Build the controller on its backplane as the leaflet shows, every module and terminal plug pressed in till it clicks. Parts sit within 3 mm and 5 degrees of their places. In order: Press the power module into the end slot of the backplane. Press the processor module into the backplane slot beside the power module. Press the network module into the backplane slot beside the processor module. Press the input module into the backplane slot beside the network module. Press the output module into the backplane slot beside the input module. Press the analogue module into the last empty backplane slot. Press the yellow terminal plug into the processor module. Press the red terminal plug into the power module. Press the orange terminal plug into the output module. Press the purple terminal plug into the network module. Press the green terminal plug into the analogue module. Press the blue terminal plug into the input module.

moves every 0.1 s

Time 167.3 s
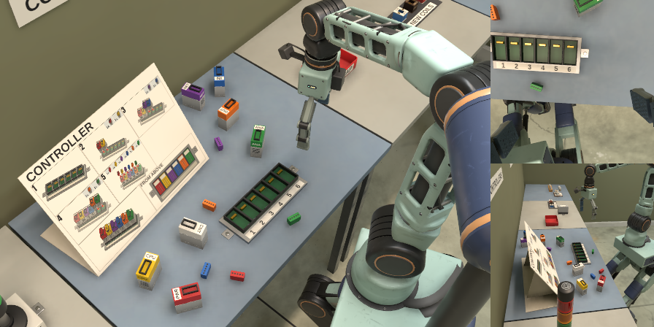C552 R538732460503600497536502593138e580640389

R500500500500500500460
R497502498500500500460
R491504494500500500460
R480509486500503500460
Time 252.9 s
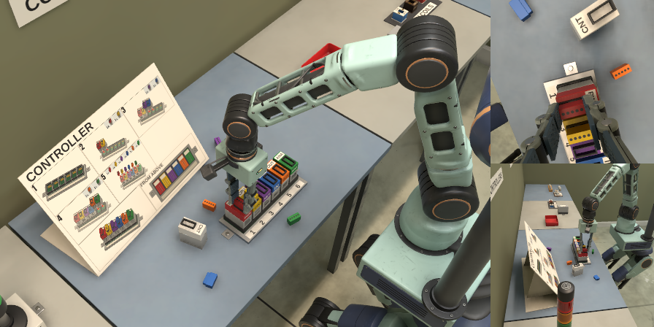C552 R499765431500600501423499564031e571645419

hold
hold
hold
R500499500500500499505
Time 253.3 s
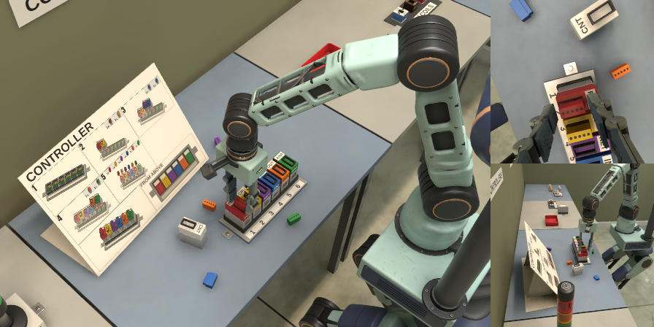C552 R499764431499600501423499564044e571645419

R501492500
R500485500
R498484501
R494488504500498500500
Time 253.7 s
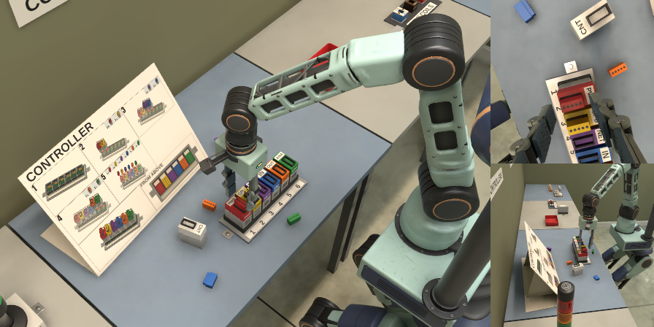C552 R499759431500600501423500564049e573644419

R485492511500496500500
R476495517500494500500
R468503521500491500500
R464514523500489500500
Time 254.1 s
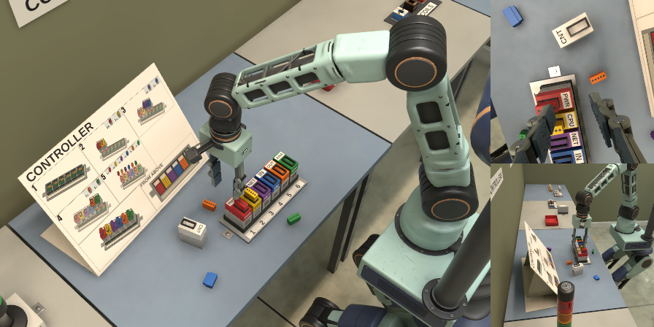C552 R491757436500600501419500558049e565648421

R467527520500489500500
R474534514500490500500
R485532507500493501500
R493527502501496501500
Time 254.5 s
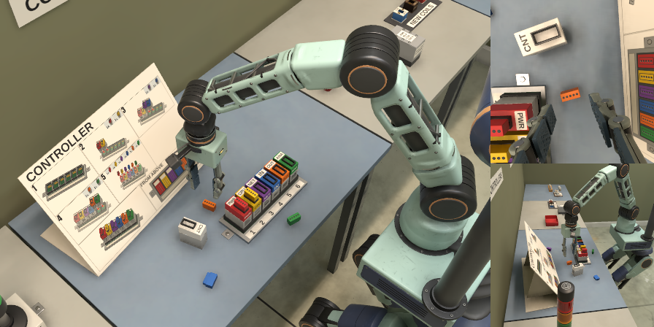C552 R478770443501600500410501544049e551656426

R499519499
R500513498500500501500
R501506499
hold
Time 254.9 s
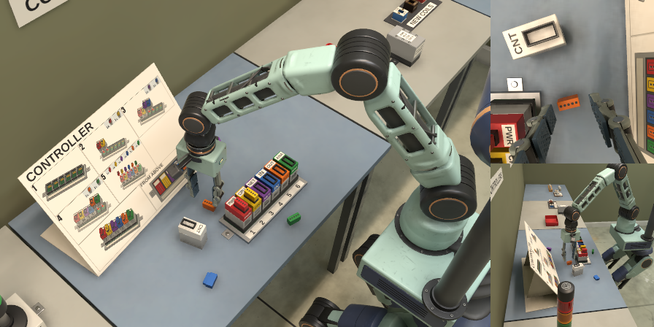C552 R477776443500600500410500543049e549658427

R500500500
hold
hold
hold
R502507500
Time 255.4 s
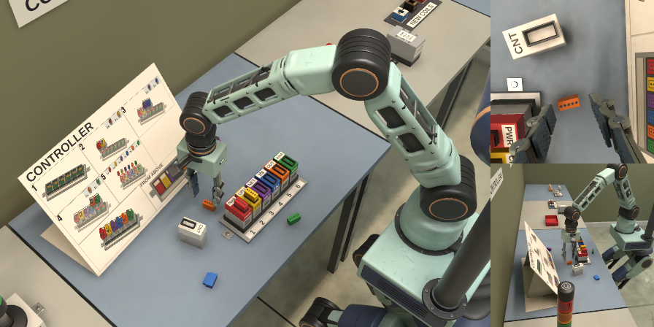C552 R477777443500600500410500543049e549658427

R504515500
R504518500
R503517500500500500460
R502512500500500500460
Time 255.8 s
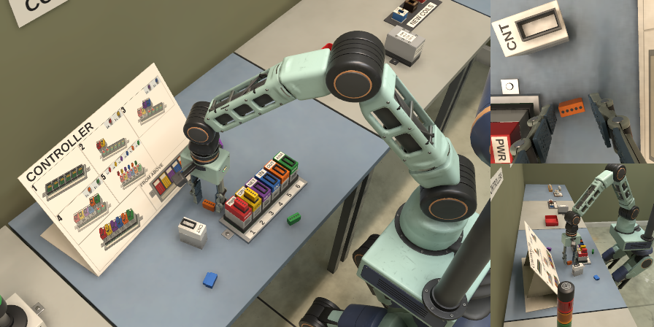C552 R479783443500600500410500543048e547660428

R500507500500500500460
R500503500500500500461
hold
hold
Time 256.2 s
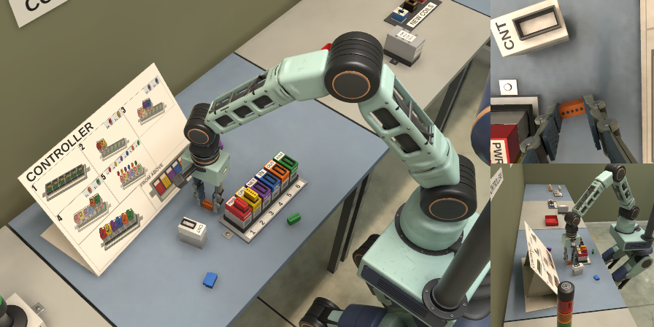C552 R479785443500600500410500543031e546660428

hold
hold
R501491501e504496495
R502479503500501500500
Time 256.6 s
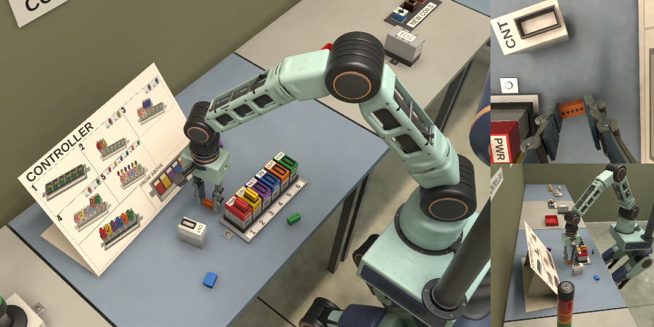C552 R479784443500600500410500543031e547660427

R508464508500503500500
R516458514500505500500
R526459517500507500500
R534465518500507500500
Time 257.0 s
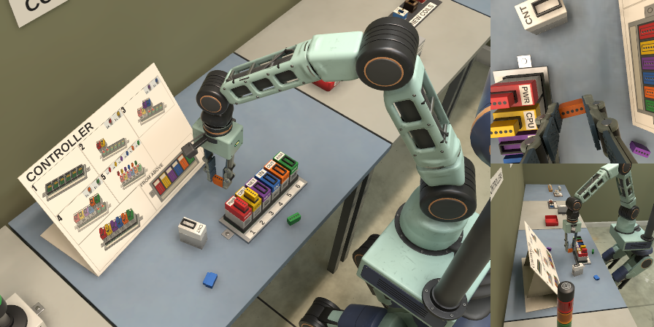C552 R488765449499600500414499551031e558652426

R542474516500507499500
R548482514499508499500
R550489512499508499500
R550493511500507499500
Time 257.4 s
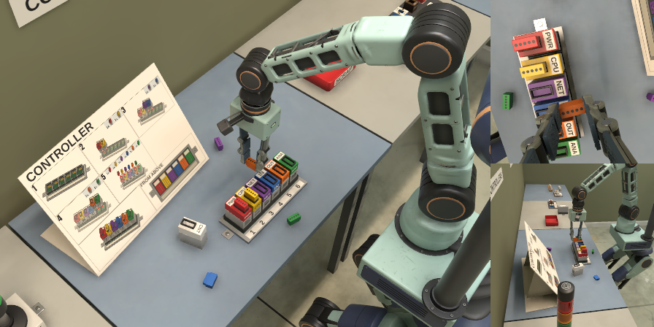C552 R508758456499600500420499560031e576644425

R543497508500505499500
R533500506500503499500
R522502504500502499500
R514502502
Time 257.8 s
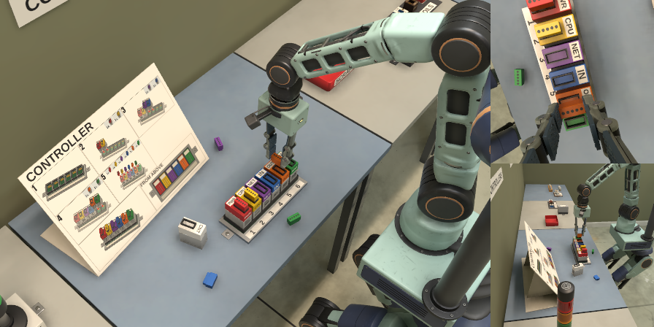C552 R521758458499600500423500564031e587641423

R507501501
hold
hold
hold
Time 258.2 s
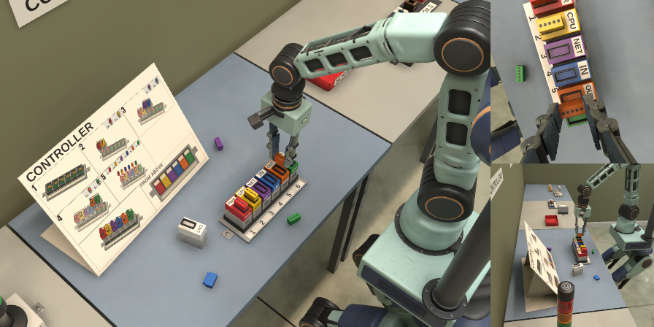C552 R522758459500600500423500564031e587641423

R499507499500501499500
R499513499
R499513499
R500510500
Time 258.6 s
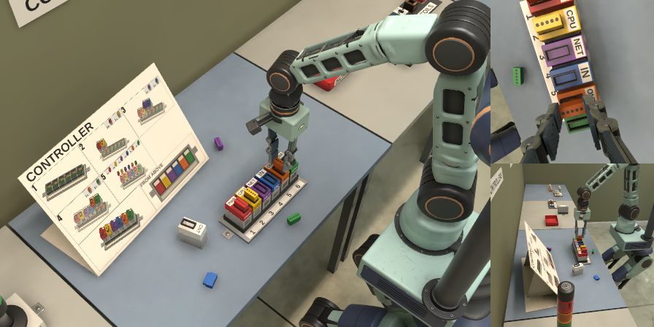C552 R522762458501600500423501564031e584642424

R500510500
R500511500
R500514500
R500516500500500500500
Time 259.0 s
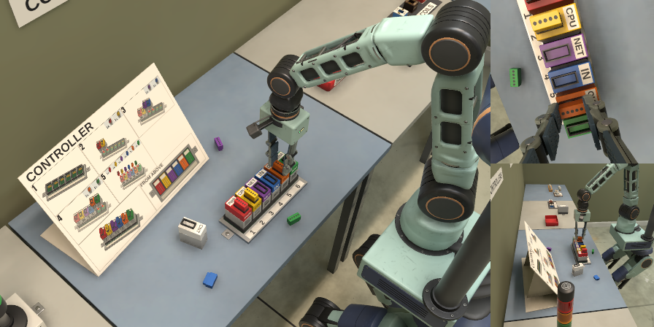C552 R522765458500600500423500564031e583642425

R500513500
R500512500
R500506500
R500501500
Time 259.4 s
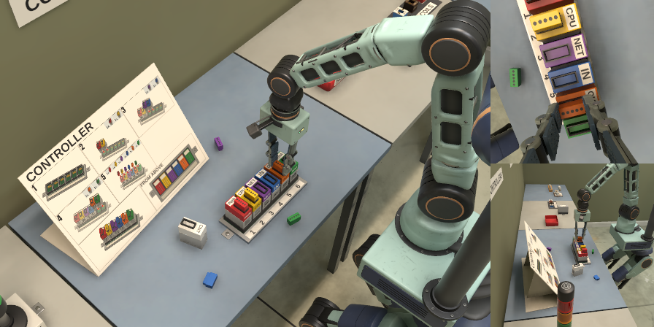C552 R522765458500600500423500564031e583642425

R500499500
hold
hold
R500499500500500500513
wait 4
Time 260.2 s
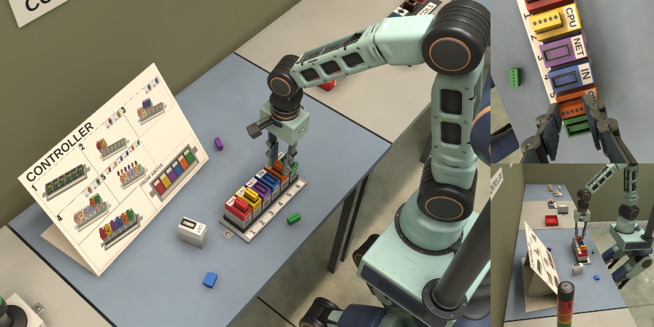C552 R522765458500600500423500564031e583642425

hold
hold
hold
R500496500500500500504
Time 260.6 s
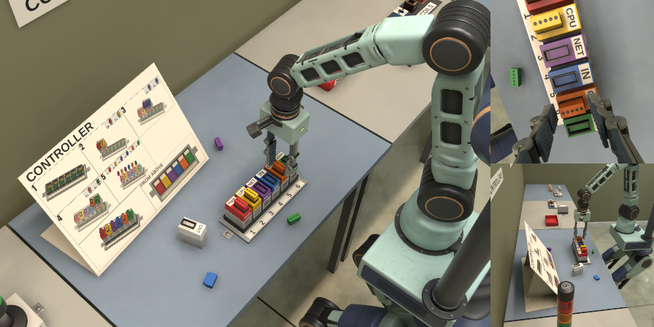C552 R522764458500600500423500564044e583642424

R500489500
R498484502
R494484505500501500500
R486487513500504500500
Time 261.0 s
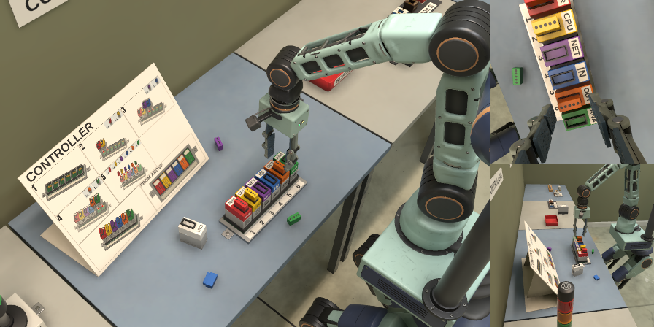C552 R521759459500600500424500565048e586641424

R474490524500508500500
R466497532500511499500
R464507534500513500500
R464518534500515500500e456520518
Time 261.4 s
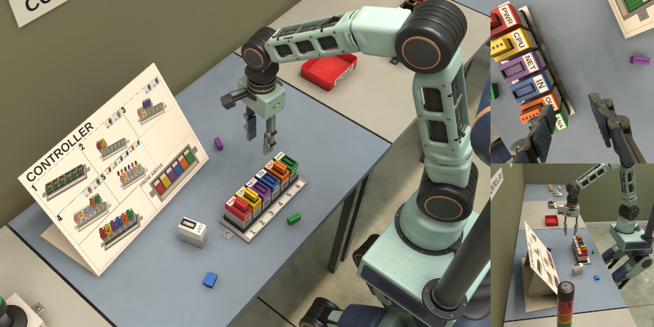C552 R509757469501600500432501574048e572646430

R466525533500515501500e456524518
R467530531501515501500
R468531531501514501500
R469528528501512501500
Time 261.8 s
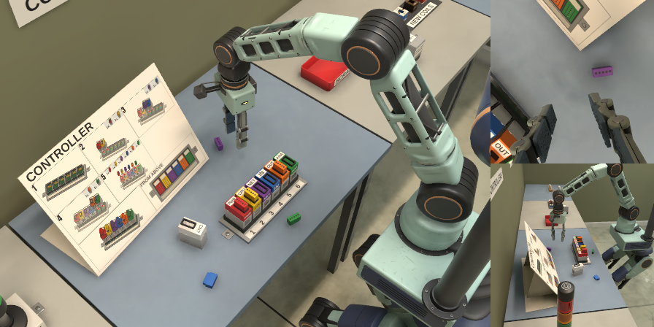C552 R493769485501600499453501588048e553658438

R475521523501509501500
R482513516501505501500
R488508512501502501500
R493505507
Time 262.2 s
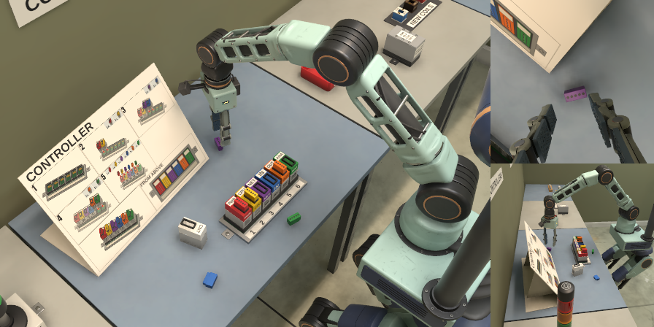C552 R484776493501600500461501592048e545667444

hold
R499500500
hold
hold
hold
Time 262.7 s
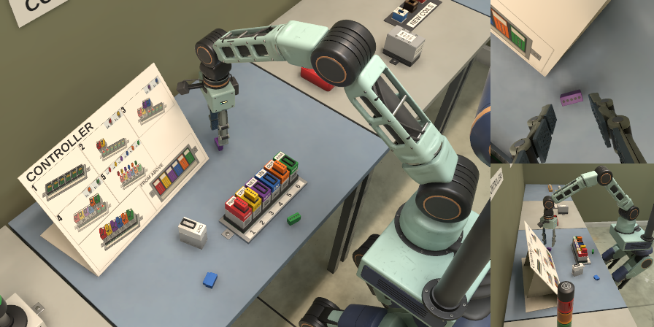C552 R483776493501600500461500592048e544667444

R499507499
R498515499
R498519499
R499516500500501501460
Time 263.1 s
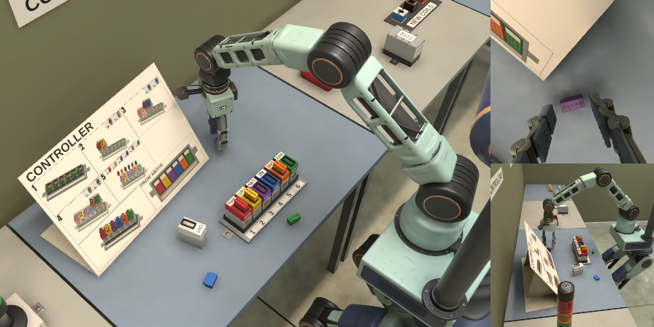C552 R482781493501600500461500592048e542669445

R500512500500500501460
R500506500500500500460
R500502500500500500461
R500501500
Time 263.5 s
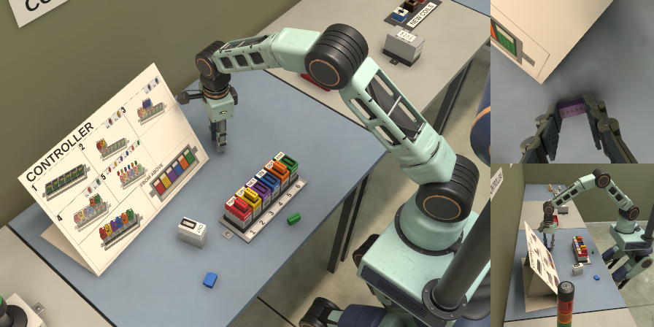C552 R482785493500600500461500592031e542670446

hold
hold
hold
hold
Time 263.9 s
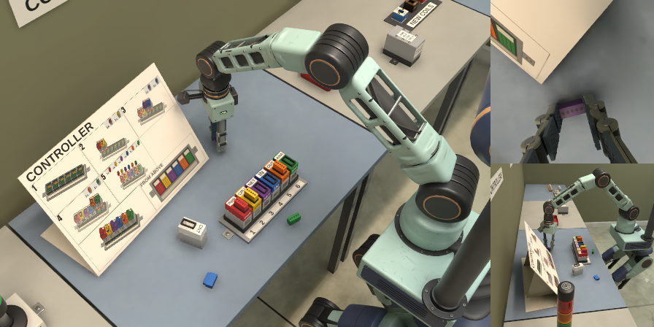C552 R482785493500600500461500592031e542670446

R500491499
R502481497500499500500
R506472490500497500500
R510469481500494500500
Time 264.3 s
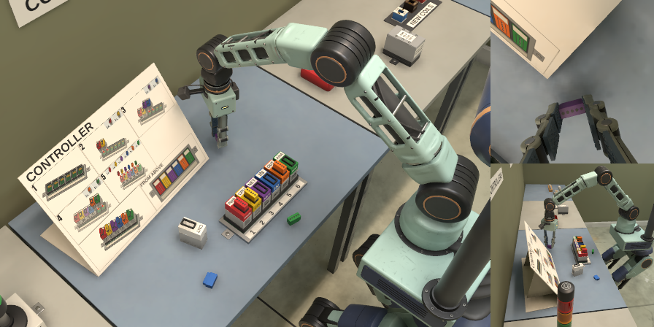C552 R484778491500600500459500591031e545666444

R515469471500491499500
R520473465500489499500
R522478461499487499500
R522481458499487499500
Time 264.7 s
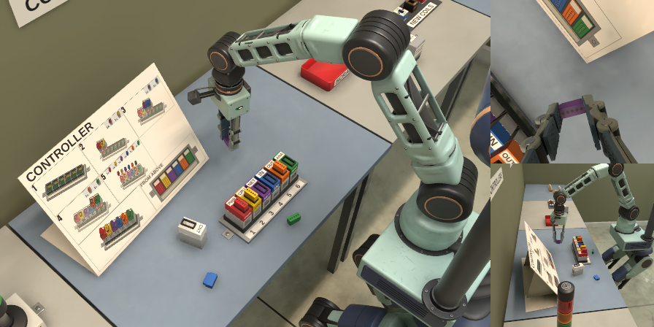C552 R492766477499600501445499584031e557654435

R522485458499487499500
R523488457499487499500
R524490456499487499500
R523492457500489500500
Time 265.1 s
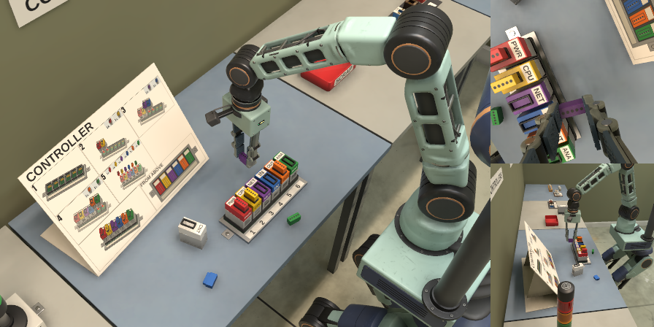C552 R502760458500600500430499571031e571646427

R520495463499491500500
R515497473499494499500
R509499482
R506499488
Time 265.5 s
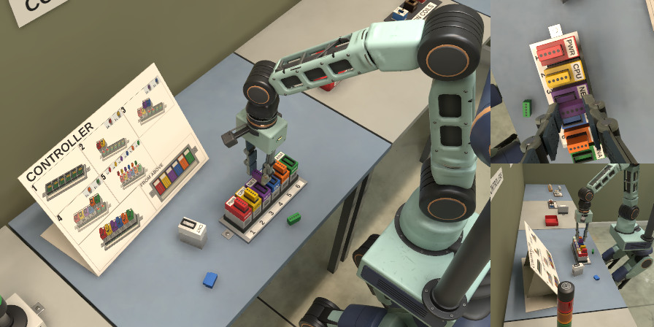C552 R509758446500600500423500564031e581642422

R503500494
hold
hold
hold
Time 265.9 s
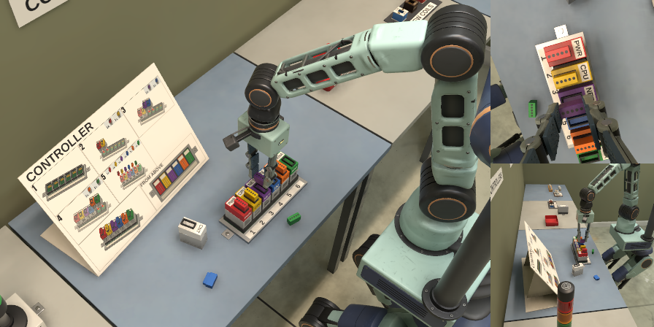C552 R510758444500600500423500564031e581642422

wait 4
R500499501
hold
hold
hold
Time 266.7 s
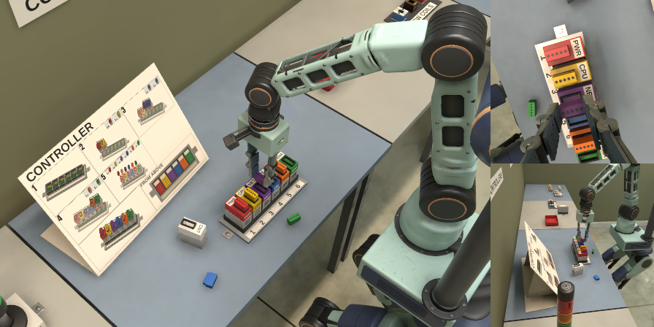C552 R510758444500600500423500564031e581642422

R500506500
R501511500500499500500
R501512500
R501511499
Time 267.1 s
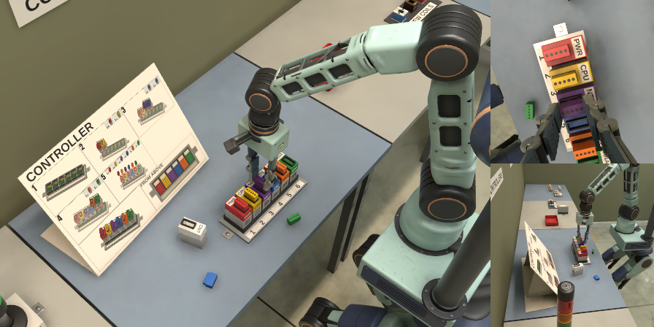C552 R510762445500600500423500564031e580643422

R500511499
R500511500
R500512500
R500513500
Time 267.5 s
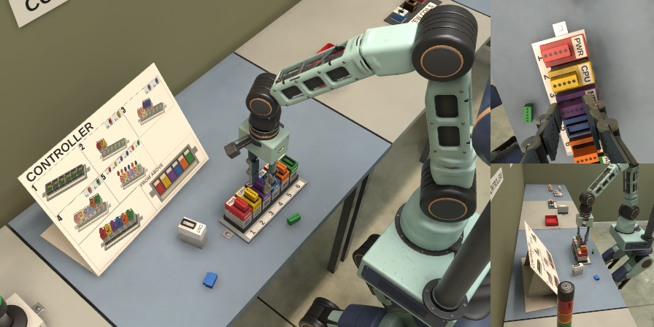C552 R511765444500600500423500564031e578643423

R500513500
R500512500
R500506500
R500501500
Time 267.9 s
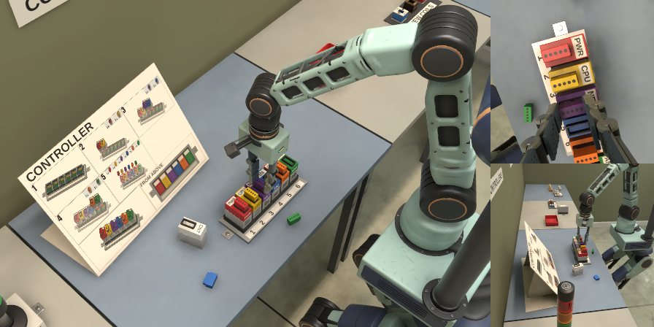C552 R511765444500600500423500564031e578643423

R500499500
hold
hold
R500499500500500500513
hold
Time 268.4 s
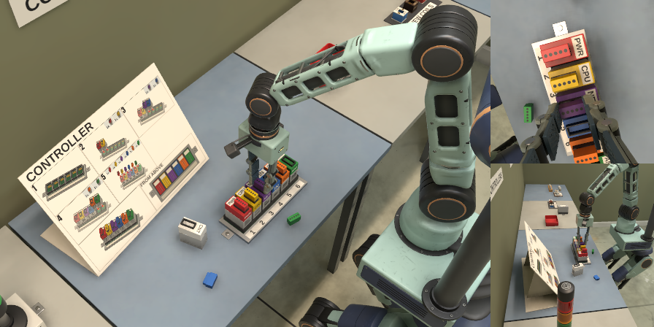C552 R511765444500600500423500564033e578643423

hold
hold
R500495500500501500504
R500487499500503500500
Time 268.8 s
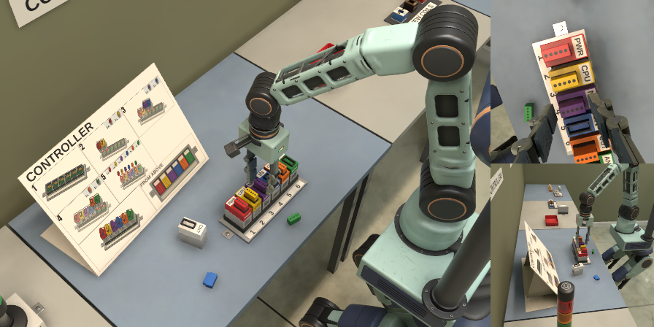C552 R511764444500600500423500564046e579643423

R502482498500509500500
R506482497500516500500
R511485494500523500500
R517488490499530500500
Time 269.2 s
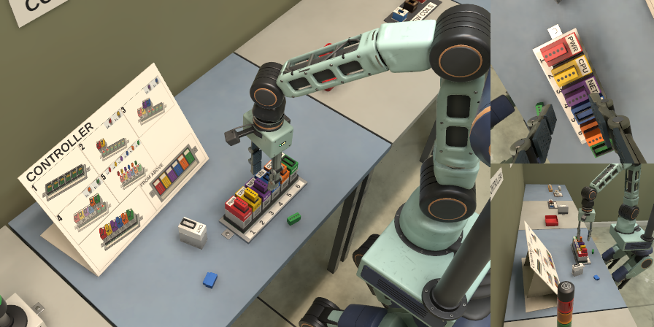C552 R513756443500600500440500580048e585641421

R520494488499534500500
R521501488499536500500
R518508490500537500500
R516514491500539499500
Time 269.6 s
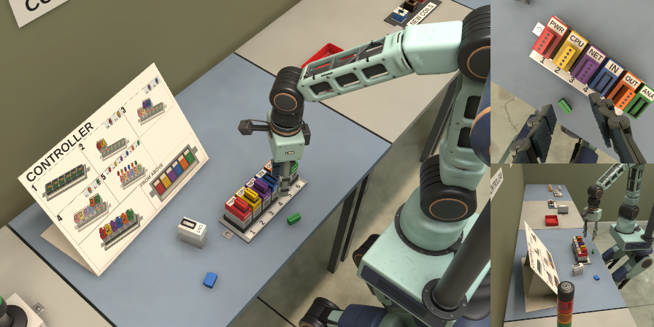C552 R522756438499600500489500599048e594640419

R514518491499540499500
R512521493499540500500
R511523494500540500500
R510525495500540500500
